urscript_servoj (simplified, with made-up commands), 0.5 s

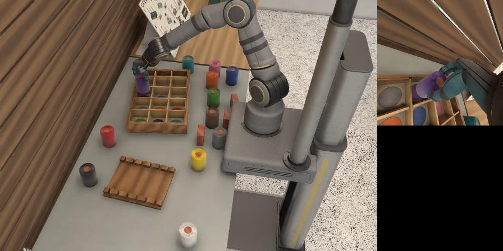R joints 42 29 35 106 110 -30 -102, 541 -141 923, 1 0 -100, 80 -60 1, 45, tips 12 10 105, 18 68 105, 4 67 105. Torso joints 540. Base. Camera 137 1010 1878, 13 -69 -71, -98 -19 0
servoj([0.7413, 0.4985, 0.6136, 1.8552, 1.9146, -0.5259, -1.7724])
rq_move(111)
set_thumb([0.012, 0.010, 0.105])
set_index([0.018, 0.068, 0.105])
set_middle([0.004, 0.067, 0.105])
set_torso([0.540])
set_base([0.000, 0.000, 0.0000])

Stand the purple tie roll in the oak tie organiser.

servoj([0.6390, 0.5968, 0.4947, 1.8714, 1.6705, -0.4748, -1.5180])
rq_move(157)
set_thumb([0.014, 0.027, 0.102])
set_index([0.018, 0.056, 0.104])
set_middle([0.004, 0.061, 0.104])
set_base([0.000, 0.000, -0.0001])
